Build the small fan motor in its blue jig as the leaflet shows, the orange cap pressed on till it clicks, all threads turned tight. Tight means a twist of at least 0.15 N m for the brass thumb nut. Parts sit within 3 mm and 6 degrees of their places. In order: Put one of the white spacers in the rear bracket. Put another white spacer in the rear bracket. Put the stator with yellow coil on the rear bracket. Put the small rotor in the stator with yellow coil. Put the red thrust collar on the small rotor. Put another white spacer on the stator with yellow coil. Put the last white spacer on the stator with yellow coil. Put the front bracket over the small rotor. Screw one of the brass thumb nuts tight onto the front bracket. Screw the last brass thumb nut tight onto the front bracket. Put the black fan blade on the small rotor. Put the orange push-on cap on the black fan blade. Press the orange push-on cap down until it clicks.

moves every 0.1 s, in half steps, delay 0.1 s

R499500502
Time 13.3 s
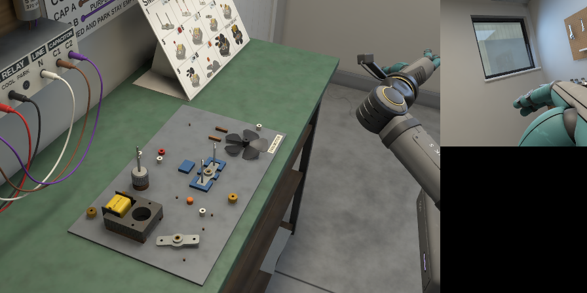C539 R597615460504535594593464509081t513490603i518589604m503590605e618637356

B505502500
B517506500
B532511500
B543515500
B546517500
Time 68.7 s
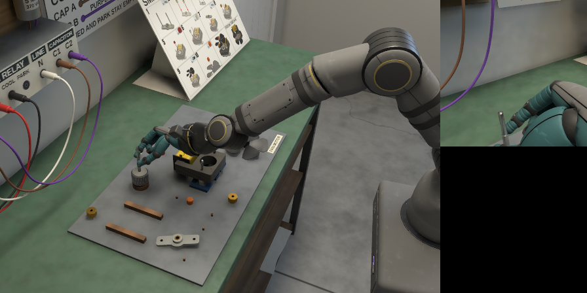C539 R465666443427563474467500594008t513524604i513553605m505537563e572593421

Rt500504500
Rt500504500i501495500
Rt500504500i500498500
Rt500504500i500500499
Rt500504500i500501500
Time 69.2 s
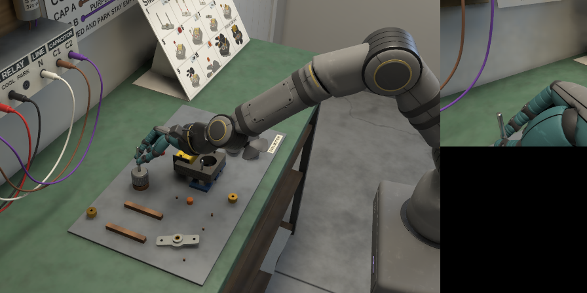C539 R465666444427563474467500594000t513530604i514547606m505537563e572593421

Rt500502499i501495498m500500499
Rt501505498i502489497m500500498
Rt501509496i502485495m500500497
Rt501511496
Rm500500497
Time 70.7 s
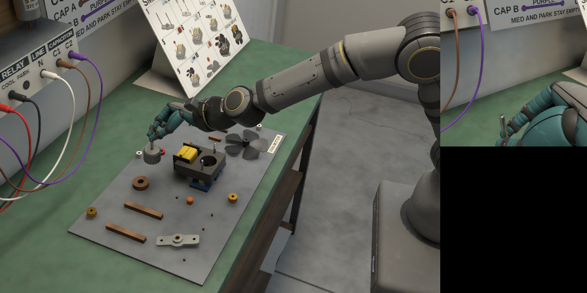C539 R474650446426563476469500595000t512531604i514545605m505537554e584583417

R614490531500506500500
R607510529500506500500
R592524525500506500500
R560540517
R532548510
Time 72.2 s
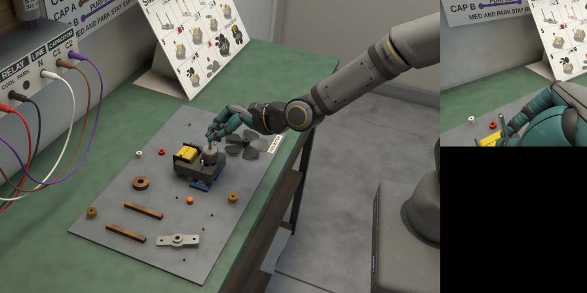C539 R502657453425563480474500597000t512532604i514545605m505538553e600576419

R499500502
hold
R497500503
R499502502
hold
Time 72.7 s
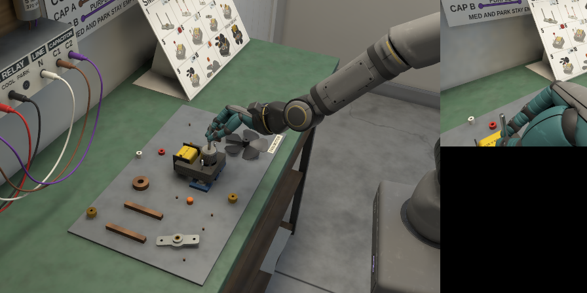C539 R502657453425563480474500597000t512532604i514545605m505538553e600577419

R501504502
R501504502
R501506502
R500504500
R500504500
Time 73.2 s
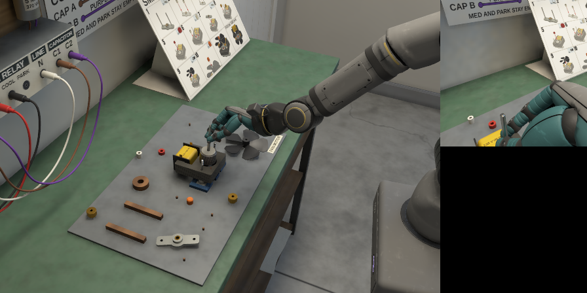C539 R502658453425563480474500597000t512532604i514545605m505538553e599577420

R500504500
Rt504512496
hold
hold
R501498502
R501494502t502512496i502491497
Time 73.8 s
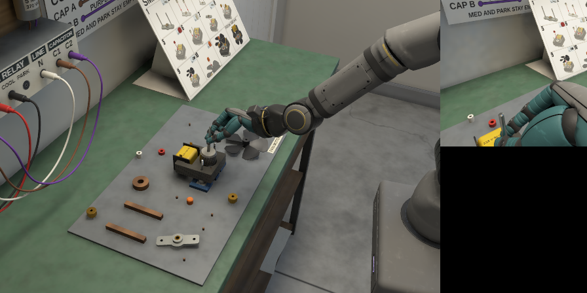C539 R502659453425562480474500597000t514531604i514544605m505538553e598577420

R501490502
R501488502
Ri501489495
R498492501
R498496501
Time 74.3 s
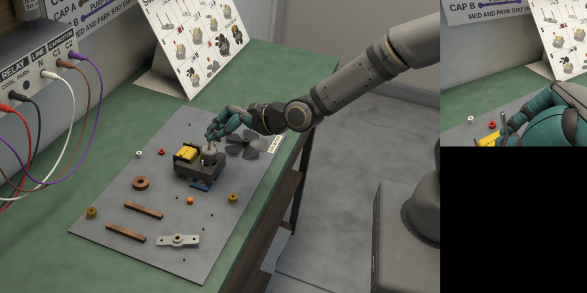C539 R502657453425563480474500597000t514533604i515545605m505538553e600577419

Rt500508497i502490496
R501500502t498495502i499505502m500498510
Rt498498501i500502501m500498509
Rt498504498i500496498m500499505
Rt500509496i501491496m500500498
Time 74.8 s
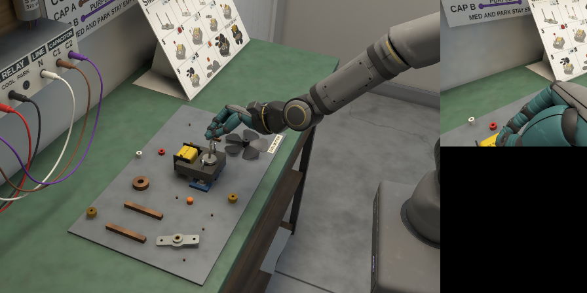C539 R502657453425563480474500597000t514535604i514543605m505536560e600577419

hold
Rm500500497
R500500500m500500497
R496500499
R493502498m500500497
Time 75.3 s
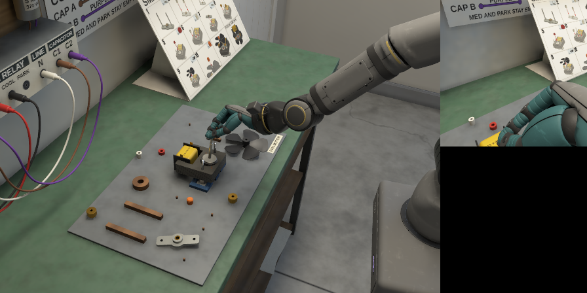C539 R502657453425563480474500597000t513536603i514541604m505536556e600577419

R493502498
R495504497m500501498
R498504499
R498504501m500501499
R500504500
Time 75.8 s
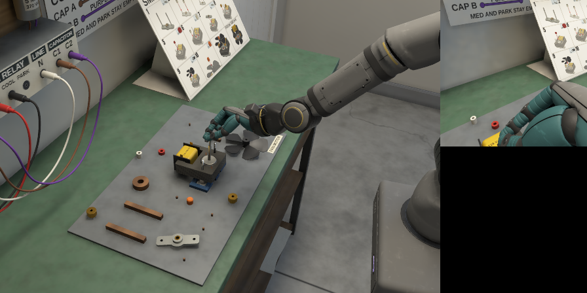C539 R501658452425563480474500597000t512536603i514542604m505537554e599577419

R500504500
Rt501506498i501494497
hold
R499500502
Ri501494498
hold
Rt502502499i500499499m500500502
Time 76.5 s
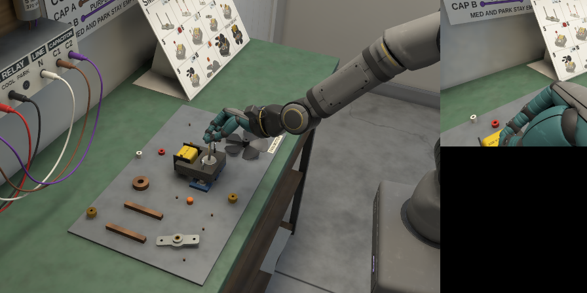C539 R500658452425563480474500597000t511535603i514542604m505538553e598577420

Rt502493501i499507501m500498504
Rt502488501i499513501m500499508
Rt501488501i498513501
Rt500492501i499509501
Rm500500502
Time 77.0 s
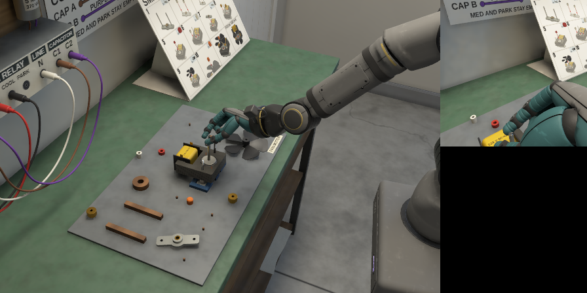C539 R500658452425563480474500597006t513526604i513553605m505536560e598577420

hold
R501498502m500500501
R502486501
R505474503
R518464505
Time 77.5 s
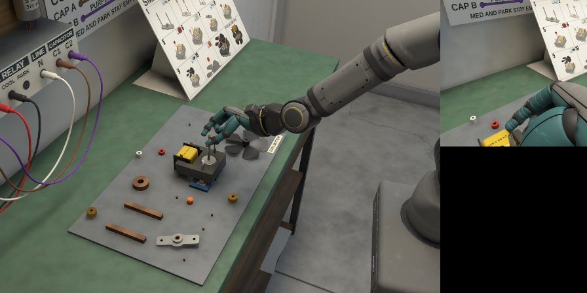C539 R501658452425563480474500597012t513522605i513556606m505536562e598577420

R532458510
R529450509
R516444506
R503452503
R498462501
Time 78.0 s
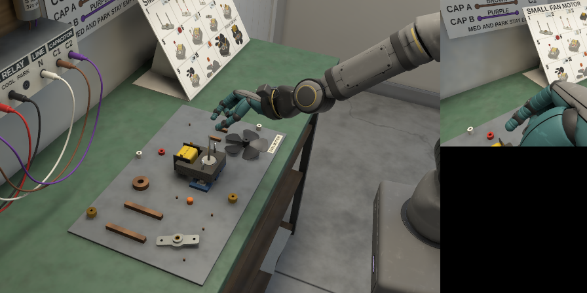C539 R506648454424562480474500597012t513522605i513557606m505536562e609575417

R498478501
hold
hold
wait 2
R492500502501498498500
R475502500505490495500
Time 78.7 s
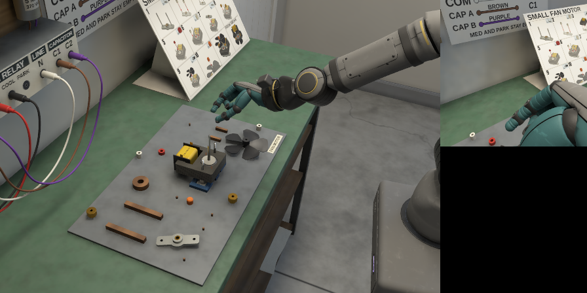C539 R505643454425563480474500597012t513522605i513557606m505536562e612574416

R452506500510480489500
R428514503514468482500
R416524510520462476500
R410540518525456469500
R413556530529456461500e399544542
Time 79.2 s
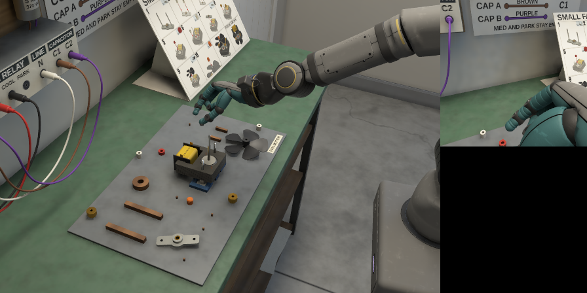C539 R495645454436572474458496591012t513522605i513557606m505536562e601576420

R425570545530458457500e399556548
R442580561532464456500e408564550
R461580571530470459500e419568547
R476574571527478462500e435564542
R488560563523484469500e451556534
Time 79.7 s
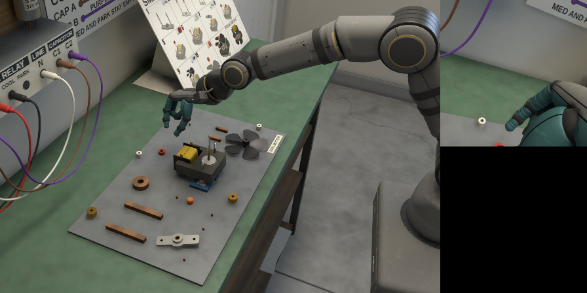C539 R481660463468591476432496573012t513522605i513557606m505536562e580589430

R495542549517490479500e467540523
R500522529511496489500e483522513
R501508512e493508504
hold
R500500500500500500500
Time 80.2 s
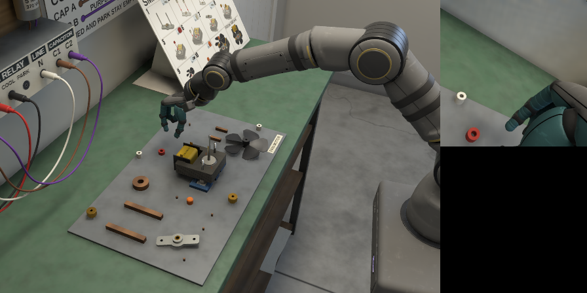C539 R479671474488598487425500566012t513522605i513557606m505536562e573597435

hold
hold
R500512500t500497500i500503500
R500524500
R500528500t500498500
R500522500
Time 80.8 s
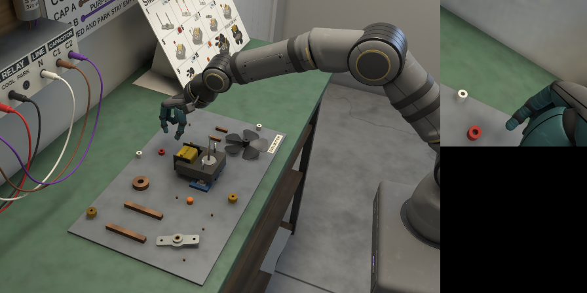C539 R479673474489599487425500566015t512520605i513558606m505536562e572598435

R502512499
hold
hold
hold
R491508498
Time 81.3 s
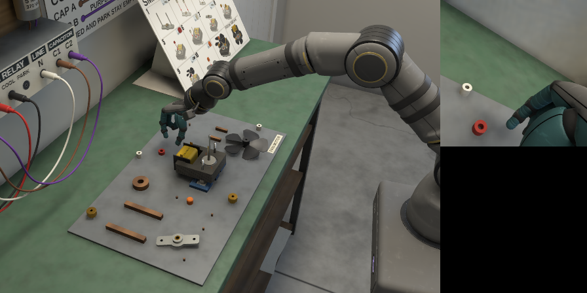C539 R479676474489598487425500566016t512520605i513559606m505536562e572598435

R480516495
R473528491
R470532487
R476530488
R485522490
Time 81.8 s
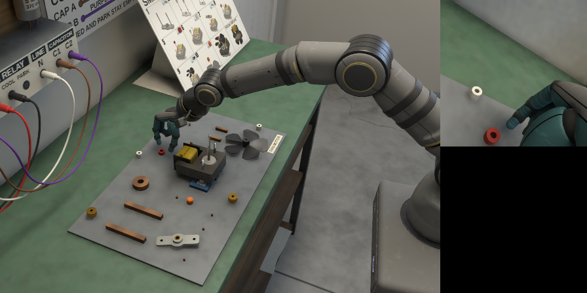C539 R475680473489599487425500566016t512520605i513559606m505536562e568603435

hold
hold
hold
Rt500504500i500496500
Rt500506500i500494500
Rt500506500i500493500
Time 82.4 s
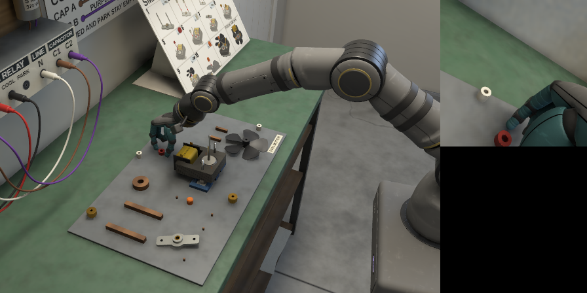C539 R473683471488599487425500566013t512521605i513558606m505536562e566605434

Rt500505500i500493500
Rt500505500i500493500
Rt500505500i501493500
Rt501504499i501495498
Rt501506498i501493497m500500497
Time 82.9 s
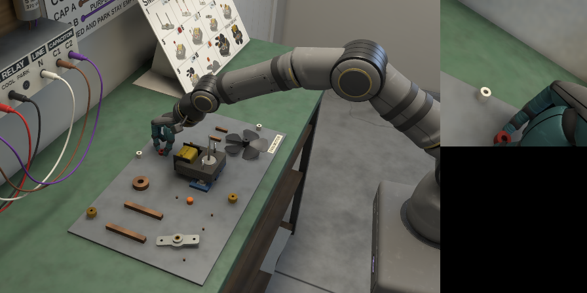C539 R473683471488598487425500566005t512526605i513551607m505536562e566605434

Ri501494497
R500500500
R500498500m500500497
R500488500
R502474499
R506450498m500500498
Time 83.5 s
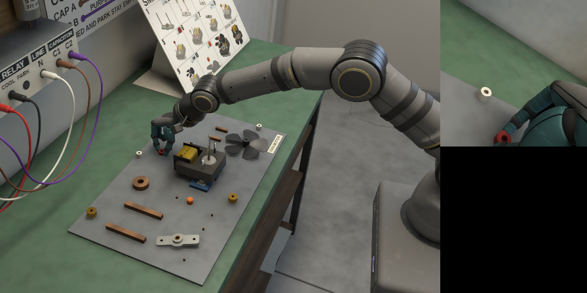C539 R473682471489599487425500566005t513526605i513550605m505537558e566605434

R514430496
R532414487498502501500
R554406477
R577406469500504500500
R592414463499504498500
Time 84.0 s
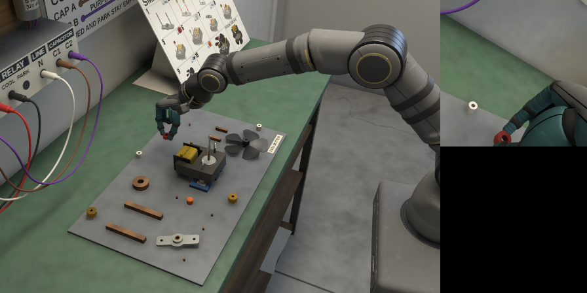C539 R478667469488598487426500567005t513526605i513550605m505537556e573595431

R599426459499506498500
R600438456499506498500
R593462462
R579486469499504498500
R558502476
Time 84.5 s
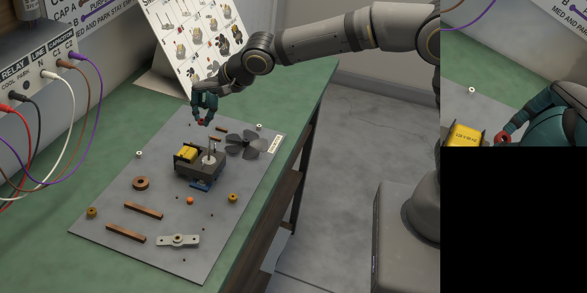C539 R499651460487598488428499570005t513526605i513550605m505537556e594579422

R537506484
R518504491
hold
hold
R501500502
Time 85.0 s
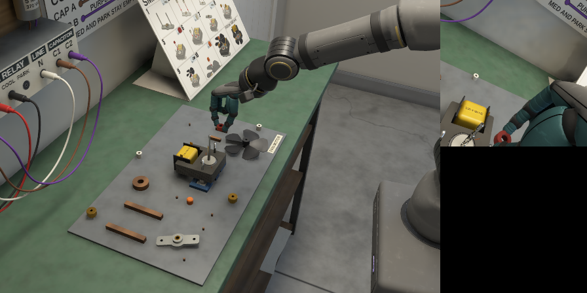C539 R507652456487598487429500570005t513526605i513550605m505537556e601576419

hold
R498500501
R491502496499500498500
R483502492
R474504488499500496500
R470504487
R475504490499500496500
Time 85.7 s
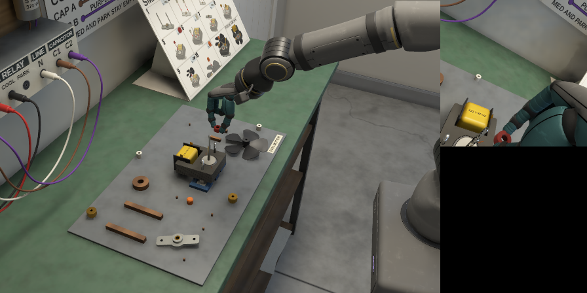C539 R506652455488599487429501570005t513526605i513550605m505537556e599577419

R484502494
R493502498
R498506499
R500508500
R501510502
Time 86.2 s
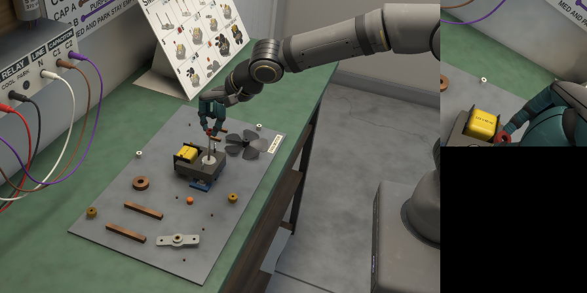C539 R501653453490599487429503571005t513526605i513550605m505537556e596578419

R501514502
R501520502
R500528500
R498536501
R498546501
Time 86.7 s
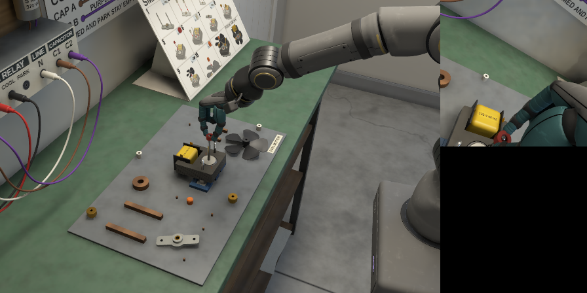C539 R502656453490599487429503570005t513526605i513550605m505537556e594579420

R500554500
R500552500
R501544502
R501532502
R500522500
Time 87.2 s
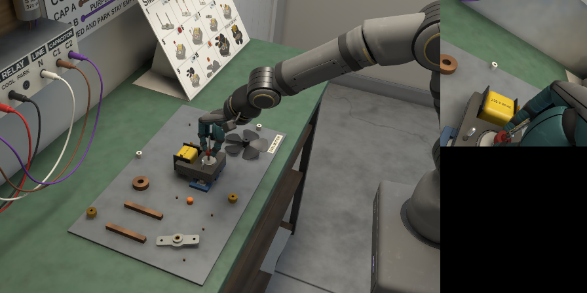C539 R501668453490599487429503571005t513526605i513550605m505537556e589581420

R500512500
hold
hold
hold
Rt500505499i500496499
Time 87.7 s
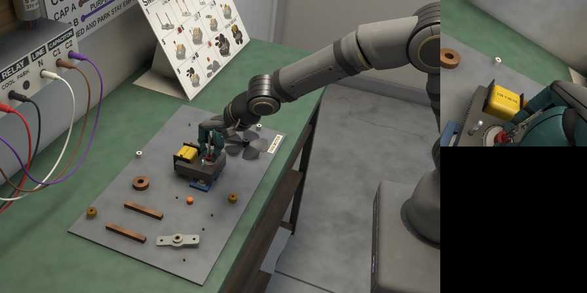C539 R501671453490599487429502570005t513526605i513550605m505537556e588582420

Rt500502500i500499500
Rt500499500i500501500
Rt500499500i500501500
Rt500498500i500502500
Rt500497500i500502500
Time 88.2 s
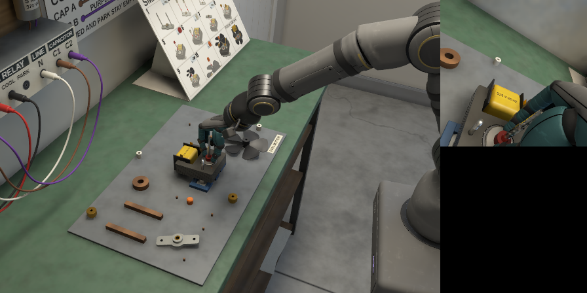C539 R501671453490599487429503570007t513525605i513552606m505537556e588581420

Rt500496500i500504500
Rm500500502
Rt500499500
hold
Rm500500502
hold
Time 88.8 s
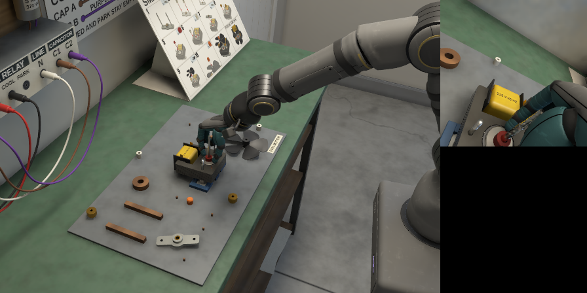C539 R501671453490599487429503570013t512522605i513557606m505537559e588581420

R501498504m500500502
R509492512m500500502
R518482520
R520460520m500500502
R515436517
R509414510
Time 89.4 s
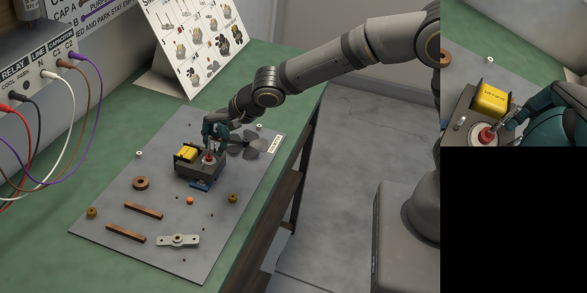C539 R504666456490599487429502571012t512522605i513557606m505536561e591580421

R503404505
R501406502
R498416501
R501436502
R501454502
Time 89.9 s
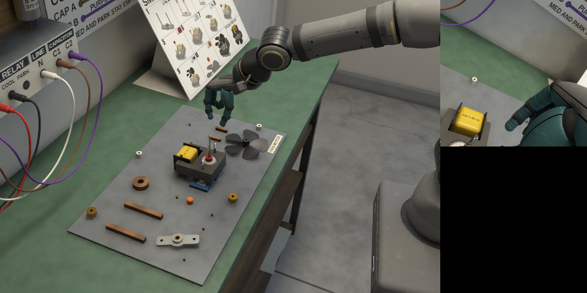C539 R505648457490599487429502570012t512522605i513557606m505536562e600577420

R501474502
R498488501
hold
hold
hold
hold
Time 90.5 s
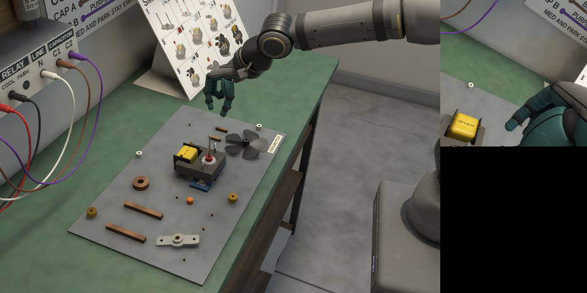C539 R505642457490599487429503571012t512522605i513557606m505536562e601576419

R496500499499500502500
R481502491494498508500
R461502479489496513500
R440500469485492523500
R419498460481492530500
R404494458477496539500
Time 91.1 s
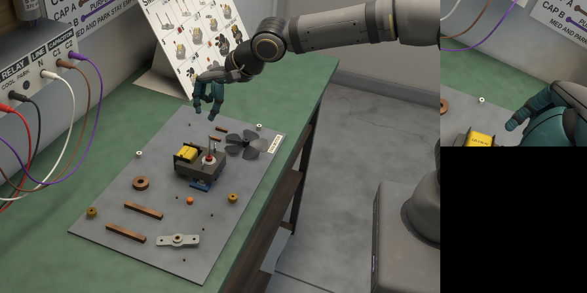C539 R497642452481596480427500568012t512522605i513557606m505536562e599577420

R390492461477500546500e450520507
R386488469477508552500e443526505
R386488483479518553500e439530504
R393492504481528551500e438536508
R407506523481540544500e438540508
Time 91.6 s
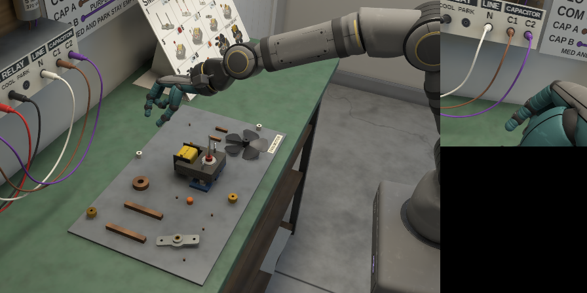C539 R474640445452581467431488571012t512522605i513557606m505536562e587582422

R424524541483550538500e438546506
R447544556486560525500e439548506
R469564562487564512500e443550505
R493584560485564500500e449550503
R512600553485562490500
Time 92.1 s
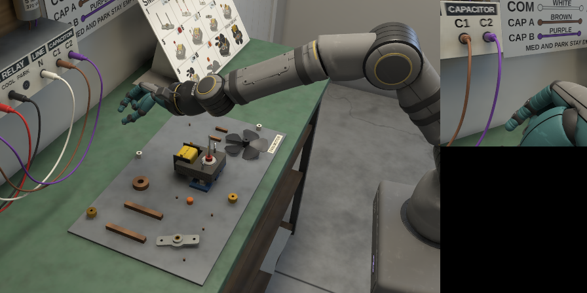C539 R457647456423562486471485594012t512522605i513557606m505536562e574592424

R527606540485556483500
R536604527486550477500e465542495
R540592516487540476500e472536495
R537574507488530478500e478528496
R527554501491520484500e487520497
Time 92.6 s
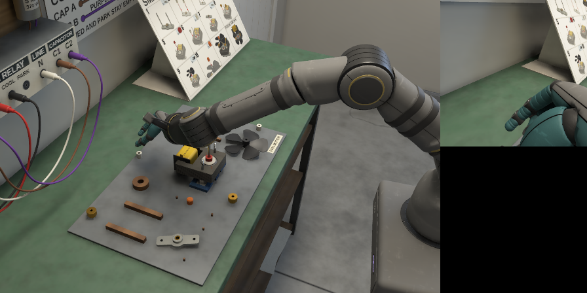C539 R464670464431572508508497600012t512522605i513557606m505536562e565602424

R516530500493512489500e491512498
Re496506499
hold
hold
hold
